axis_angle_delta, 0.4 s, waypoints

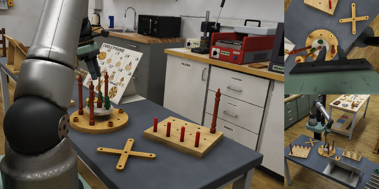R 384 421 233, 22 -22 -95, -72 -69 0, 36. Base. Camera -90 -484 494, 58 75 -31, 80 -60 5

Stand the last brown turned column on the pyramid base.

position: 11.1 -9.2 1.4; rotation: 0.01 0.03 -1.00 4.6; gripper: 4.2
